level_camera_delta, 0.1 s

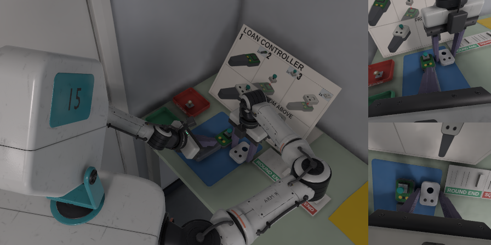R 215 1033 704, 1 100 0, 63 -1 -78, 62. L 109 1005 724, 67 63 40, 51 1 -86, 0. Base. Camera 1051, 1 78 63, 100 -1 0

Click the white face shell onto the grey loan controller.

R500501500500500500465 L499506499499500501500
